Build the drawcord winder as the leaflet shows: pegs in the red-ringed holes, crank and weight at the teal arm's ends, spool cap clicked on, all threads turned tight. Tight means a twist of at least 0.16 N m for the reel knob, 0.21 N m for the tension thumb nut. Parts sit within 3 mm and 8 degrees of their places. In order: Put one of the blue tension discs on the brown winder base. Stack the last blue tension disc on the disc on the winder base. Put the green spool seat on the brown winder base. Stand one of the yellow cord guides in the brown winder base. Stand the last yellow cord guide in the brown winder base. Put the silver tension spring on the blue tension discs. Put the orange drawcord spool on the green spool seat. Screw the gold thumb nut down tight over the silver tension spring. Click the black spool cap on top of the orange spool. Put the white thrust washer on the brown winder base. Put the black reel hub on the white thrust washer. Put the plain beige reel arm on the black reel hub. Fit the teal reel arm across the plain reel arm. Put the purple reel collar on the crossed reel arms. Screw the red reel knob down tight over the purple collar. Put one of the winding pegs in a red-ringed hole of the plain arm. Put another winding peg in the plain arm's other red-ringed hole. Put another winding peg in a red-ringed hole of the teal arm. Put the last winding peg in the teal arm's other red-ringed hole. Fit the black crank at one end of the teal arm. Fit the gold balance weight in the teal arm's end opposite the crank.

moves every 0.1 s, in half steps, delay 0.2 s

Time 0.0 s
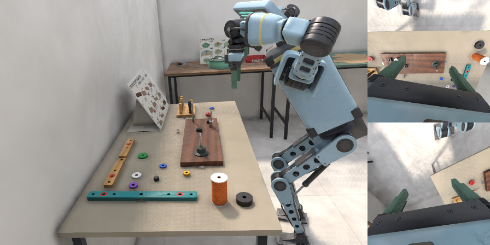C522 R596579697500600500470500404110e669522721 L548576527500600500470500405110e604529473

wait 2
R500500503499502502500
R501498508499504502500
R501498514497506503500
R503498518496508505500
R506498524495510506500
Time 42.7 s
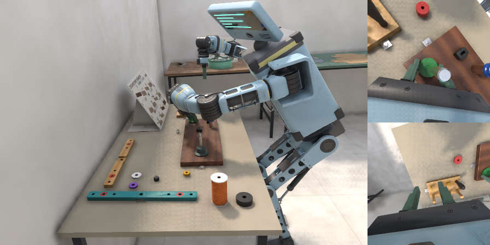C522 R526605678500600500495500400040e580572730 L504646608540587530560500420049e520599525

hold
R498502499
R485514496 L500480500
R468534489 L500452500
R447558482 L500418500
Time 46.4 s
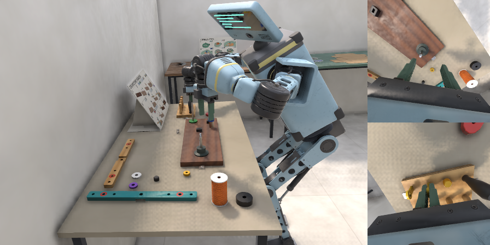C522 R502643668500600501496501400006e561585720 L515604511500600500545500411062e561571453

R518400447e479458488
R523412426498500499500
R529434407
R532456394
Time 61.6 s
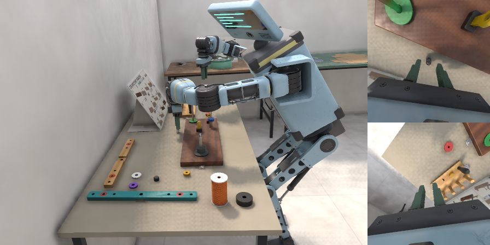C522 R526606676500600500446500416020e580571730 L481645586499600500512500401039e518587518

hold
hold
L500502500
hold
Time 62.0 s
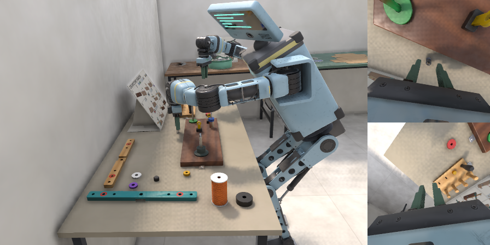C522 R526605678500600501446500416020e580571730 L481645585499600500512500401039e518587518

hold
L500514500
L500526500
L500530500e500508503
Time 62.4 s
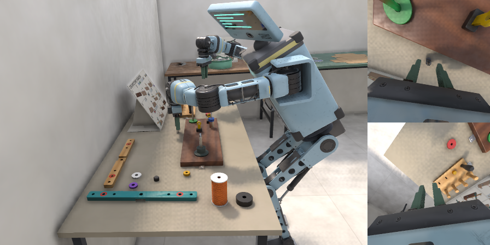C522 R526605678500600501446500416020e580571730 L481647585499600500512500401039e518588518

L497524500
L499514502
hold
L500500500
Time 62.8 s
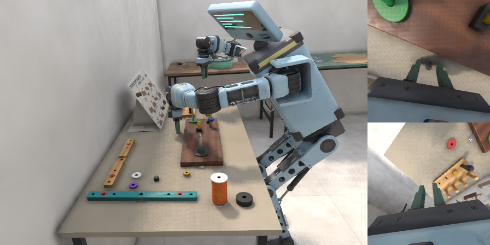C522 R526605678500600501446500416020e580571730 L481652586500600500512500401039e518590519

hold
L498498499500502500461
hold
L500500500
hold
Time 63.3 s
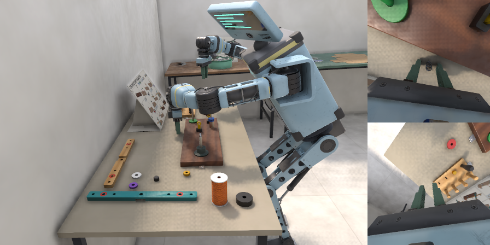C522 R526605678500600501446500416020e580571730 L481652586499600500512500401025e518590519

hold
hold
L501496498
L506476500
L511450499
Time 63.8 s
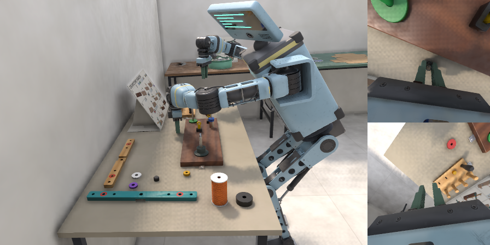C522 R526606678500600501446500416020e580571730 L481652586499600500512500401015e518590518

L533428499
L557416501
L575416498e502456470
L588422495500498497500e502456473
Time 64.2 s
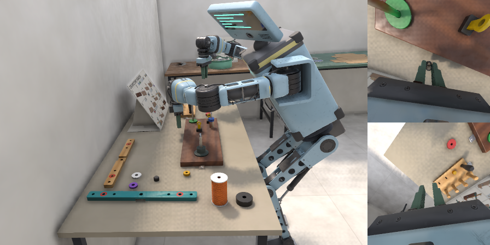C522 R526606678500600501446500416020e580571730 L486639585499600500511500401015e518583514

L595430496e503464474
L599440497e504470480
L599450497
L595464496
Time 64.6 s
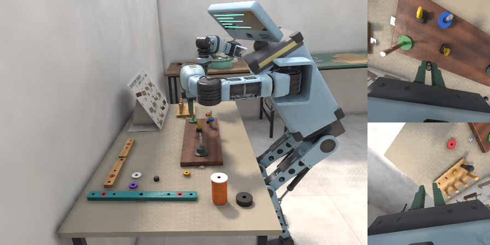C522 R526605678500600501446500416020e580571730 L505623585499600500512500401015e519575509

L574484496
R499500502 L552502497
L530518499
L510524501
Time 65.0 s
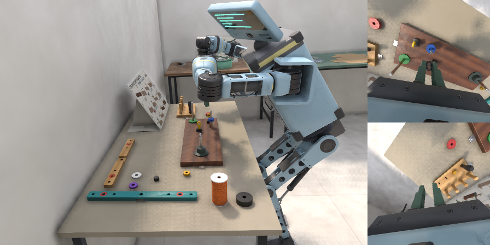C522 R526606678500600501446500416020e580571730 L523617584499600500512500401015e519573508

L502520501
L500512500
L500504500502500501500
L500502500
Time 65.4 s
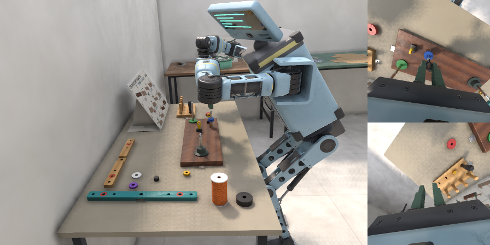C522 R526606678500600501446500416020e580571730 L526621584500600500512500401015e519575508

hold
hold
hold
L500500500501500496500
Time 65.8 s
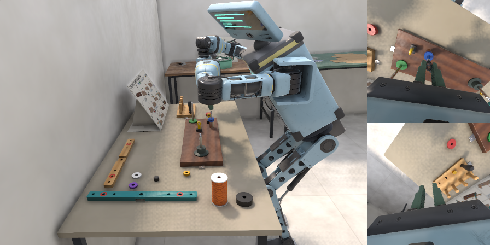C522 R526606678500600501446500416020e580571730 L526622584499600500512500401015e519575508

L500500500499500492500
L500500500499500492500
hold
L500500500500500497500
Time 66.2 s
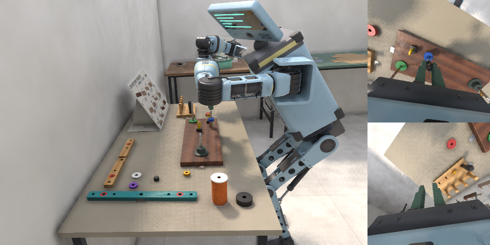C522 R526606678500600501446500416020e580571730 L526622584504600500512500401015e519576508

hold
hold
hold
hold
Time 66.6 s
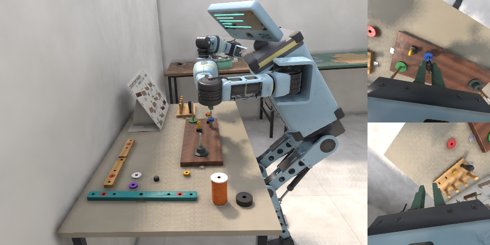C522 R526606678500600501446500416020e580571730 L526622584505600500512500401015e519576508

L499504502
L499508502
L500526500
L500546500
L500552500e501522496
L500544500
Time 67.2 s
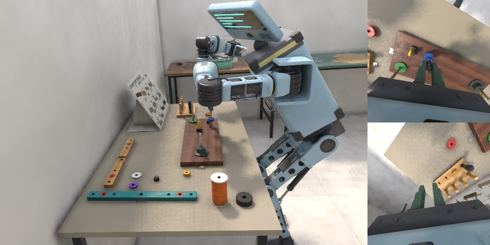C522 R526605678500600501446500416020e580571730 L526626584505600500512499401015e519580508

L500524500
hold
L500504500
hold
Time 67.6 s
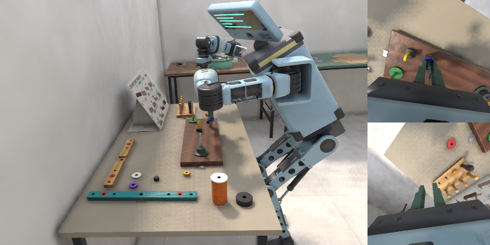C522 R526605678500600501446500416020e580571730 L526633584505600500512499401015e519582508

L500500500
hold
hold
hold
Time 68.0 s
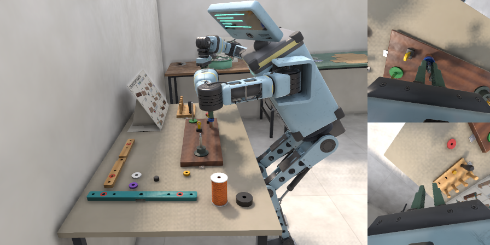C522 R526606678500600501446500416020e580571730 L526633584505600500512499401015e519582508

L500500500500500500540
L500500500500500500540
L500500500500500500540
L500500500500500500540
L500500500500500500535
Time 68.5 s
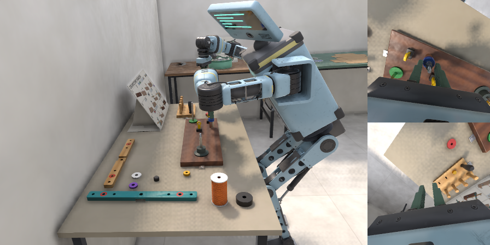C522 R526606678500600501446500416020e580571730 L526633584505600500512499401045e519582508

hold
hold
hold
L500498500
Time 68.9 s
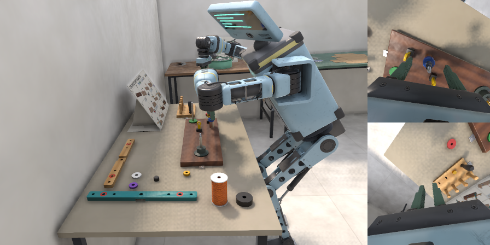C522 R526605678500600501446500416020e580571730 L526633584505600500512499401080e519582508

L498480499
L500458494
L498440475
L497432451
L493434424
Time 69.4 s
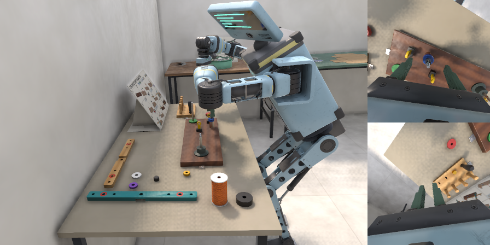C522 R526606678500600501446500416020e580571730 L526625582505600500512500401080e520578505

L493444403500500500500
L493458390
L491470386e557486394
L491476383499500502500
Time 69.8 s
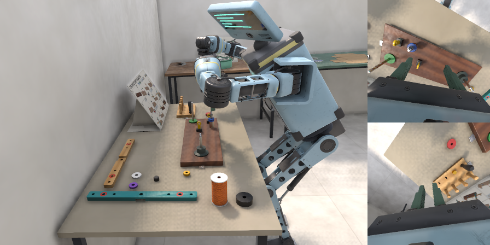C522 R526606678500600501446500416020e580571730 L525612562504600501512500401080e527573486

L492482381
L491488380
L491492380499500502500
L492496381
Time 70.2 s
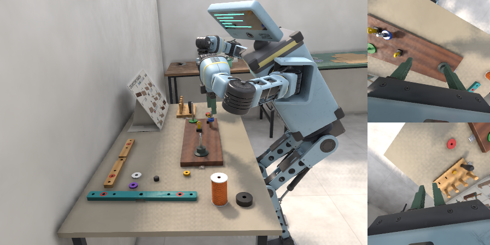C522 R526606678500600501446500416020e580571730 L523608536503600501512500401080e544572464

L491498380
L491500380
L491504380499500502500
L491506380
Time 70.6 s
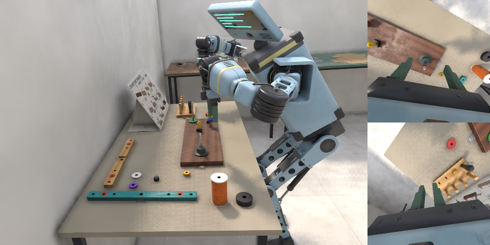C522 R526606678500600501446500416020e580571730 L522608509503600501512501401080e565575450

L492508381
L492512381499500502500
L492516381
L492518381
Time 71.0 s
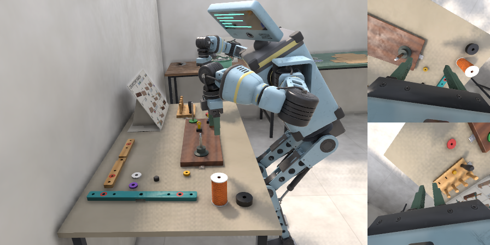C522 R526606678500600501446500416020e580571730 L520609483502600501512501401080e583575444

L491520383497500503500
L491526383
L492532389
L493540405e514506496
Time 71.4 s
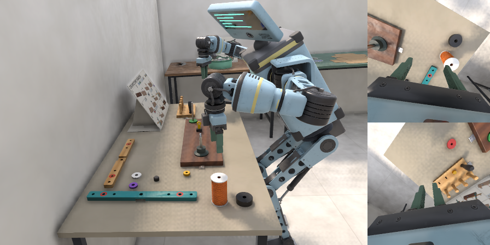C522 R526605678500600501446500416020e580571730 L519614457500600501512501401080e593575443

L494546427499500502500e507508498
L495542456e504504498
L499534483e504500498
L500524497e504500498
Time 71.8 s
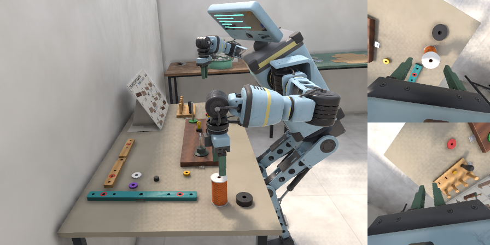C522 R526605678500600501446500416020e580572730 L518623440500600501512501401080e595576443

L499514502e501502498
L497506500
hold
hold
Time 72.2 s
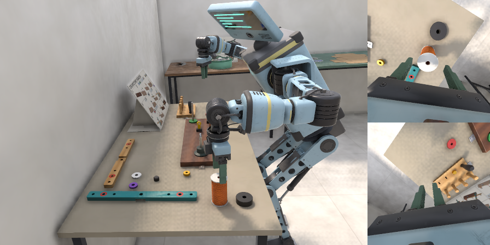C522 R526606678500600501446500416020e580571730 L518627440500600500512500401080e595576442

hold
L500518503
L500536503
L499540502
L499532502
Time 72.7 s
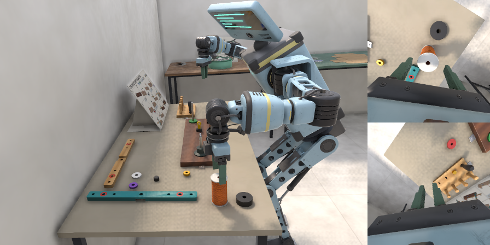C522 R526606678500600501446500416020e580571730 L518629440500600500512500401080e595576442

L499518502
hold
hold
hold
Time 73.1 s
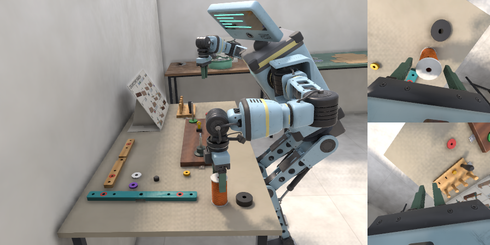C522 R526605678500600501446500416020e580571730 L518635440500600500512500401080e595576443

L500500500500500500460
L500500500500500500460
L500500500500500500460
L500500500500500500460
L500500500500500500490
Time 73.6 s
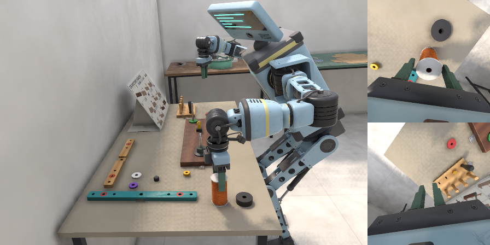C522 R526606678500600501446500416020e580571730 L518635440500600500512500401056e595576443

L500500500500500500490
L500486503500500500490
L499460510
L497434529
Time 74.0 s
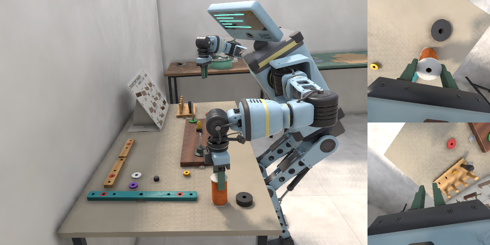C522 R526606678500600501446500416020e580571730 L518634440500600500512500401055e595576443

L495420559
L492420584
L490430602
L490440612
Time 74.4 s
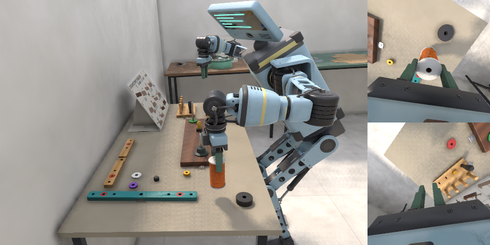C522 R526605678500600501446500416020e580571730 L517618452499600500512500401055e593576443

L489448616
L489456619e434494513
L489460622
L489464622
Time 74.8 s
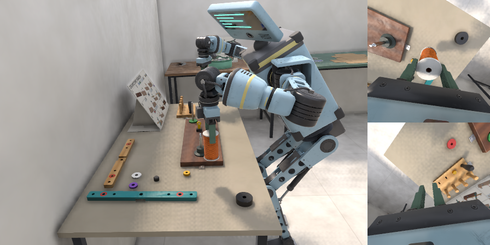C522 R526605678500600501446500416020e580571730 L514606477500600500512500401055e580575445

L491466623
L491468623
L491472623
L491474623
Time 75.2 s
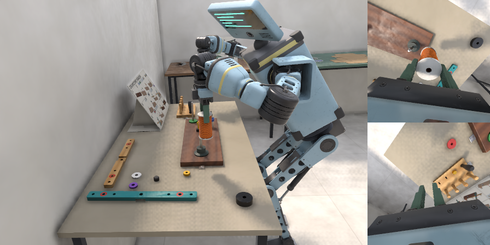C522 R526606678500600501446501416020e580571730 L512599504500600499512499401055e561574453

L491476623
Re499500502 L490478624e443410565
L490480624e451400571
L490480630e442430587
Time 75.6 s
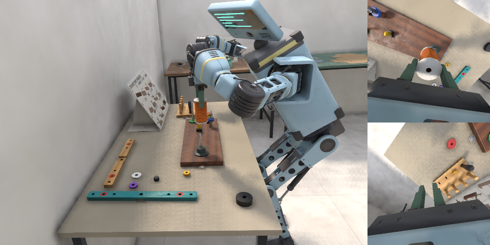C522 R526606678500600501446501416020e580571730 L510594530501600499511499401055e542567467

L491484629e439466598
L490488624503500500500e446474601
L490490624
L490492624
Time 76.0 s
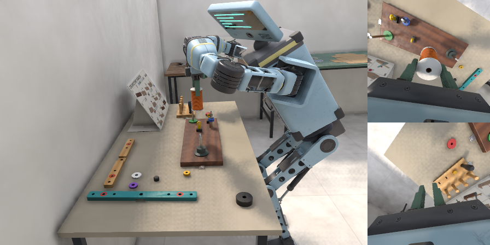C522 R526606678500600501446501416020e580571730 L507590559501600500512500401055e529556488

L490496624
L490500624e479488615
L489506622e488490618
L490514609e496496601
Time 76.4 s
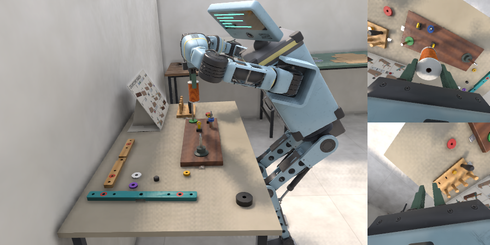C522 R526606678500600501446501416020e580571730 L505589587501600500512500401055e522553514

L492524587
L495530556
L495532525
L496526505
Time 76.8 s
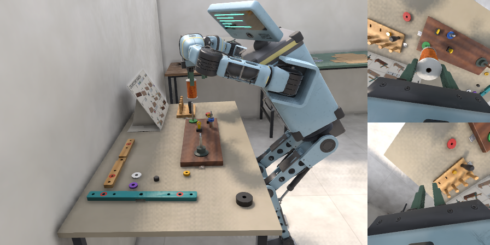C522 R526606678500600501446500416020e580571730 L503594606501600500512500401055e521554533

L498516499
L498506499
L500502500
hold
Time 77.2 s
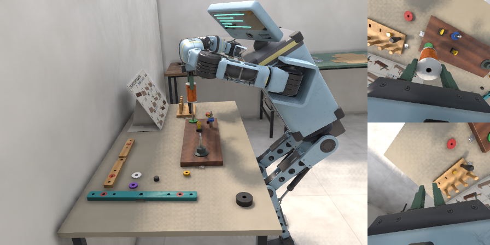C522 R526605678500600501446500416020e580571730 L503598607501600500512500401055e520556533

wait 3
L499500502
L499502502499500502500
L500506503
L502508501
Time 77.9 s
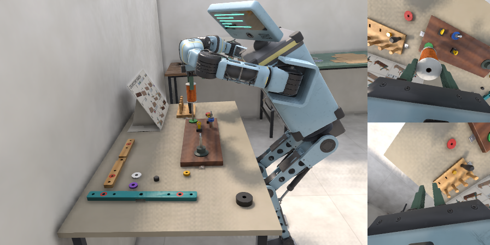C522 R526606678500600501446500416020e580571730 L503599607500600500512500401055e520556533

L500508500
L498508499
L500510500
L500510500
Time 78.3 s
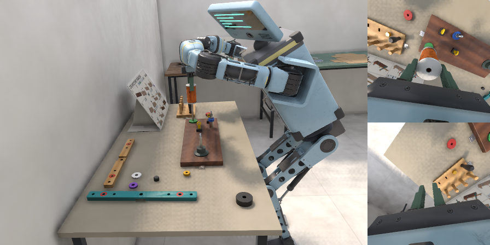C522 R526606678500600501446500416020e580571730 L503600607500600500512500401055e520557533

L500506500
hold
L500500500
hold
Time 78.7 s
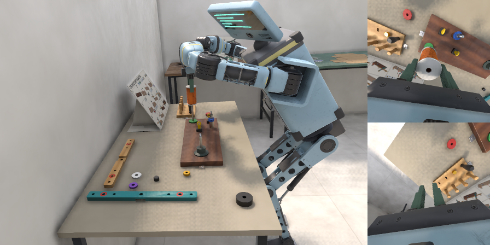C522 R526606678500600501446500416020e580571730 L503602607500600500512500401055e520558533

hold
L500524500
L500548500
L500560500
L500560500
L500564500e495528496
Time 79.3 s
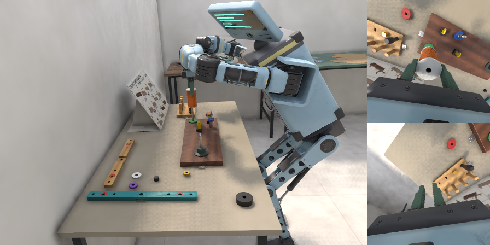C522 R526606678500600501446500416020e580571730 L502609607500600500512500401055e519563532

L500560500e497522497
L500552500
L500540500
L500522500
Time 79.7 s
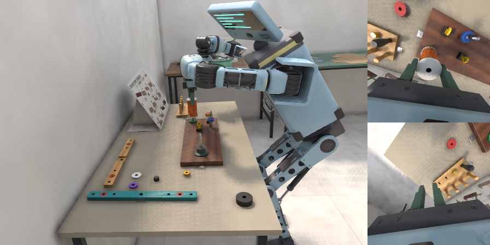C522 R526606678500600501446500416020e580571730 L502623607500600500512500401055e518569532

hold
hold
L500500500500500500515
L500502500
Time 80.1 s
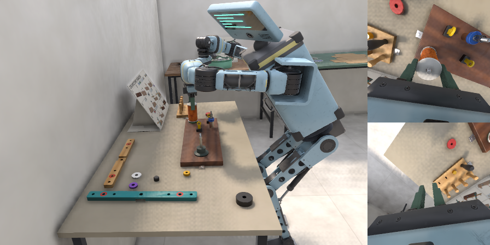C522 R526605678500600501446500416020e580571730 L502627607500600500512500401055e518570532

hold
hold
hold
L500482500
L500458500
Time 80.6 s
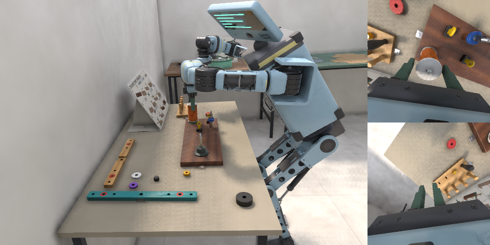C522 R526606678500600501446500416020e580571730 L502627607500600500512500401070e518571532

L499444492
L498442480
L495450454
L490462421e503478424
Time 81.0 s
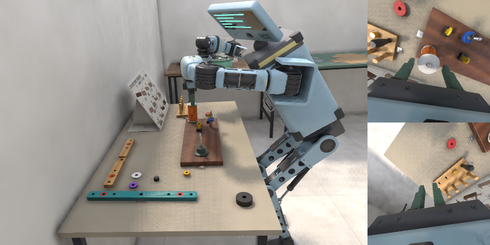C522 R526606678500600501446500416020e580571730 L502618606500600500512500401070e518565530

L487478398e506488406
L487492388e512498395
L488502383e519504393
L488510380e526510394
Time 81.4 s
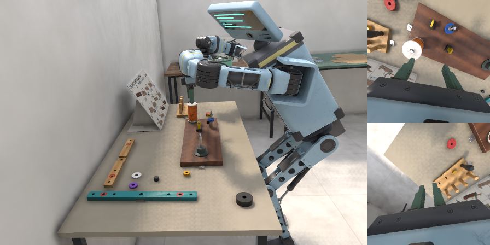C522 R526606678500600501446500416020e580571730 L500611588500600500512500401070e520563510

L488516380e532516399
L487520382e537518403
L487522385e545518409
L487524385e549516413
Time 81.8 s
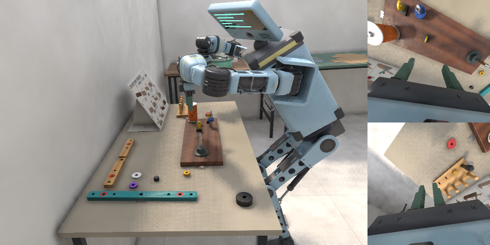C522 R526606678500600501446500416020e580571730 L498613561500600500512500401070e527566487

L487530385
L487530385
L487532385
L489536386
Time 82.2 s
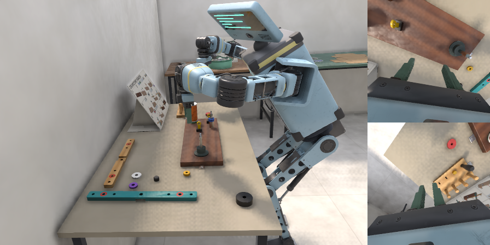C522 R526606678500600501446500416020e580572730 L495619536500600500512500401070e539571469

L487540388e554516451
L487542388e556512455
L488548390e548514465
L488552393
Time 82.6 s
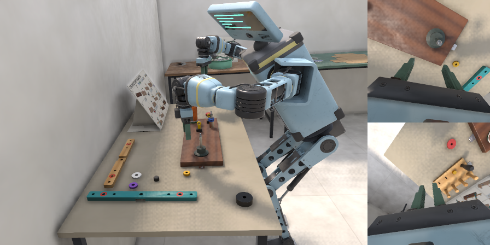C522 R526605678500600501446500416020e580571730 L493627510500600500512500401070e552575458

L490556406
L493558424
L496554452
L498542480
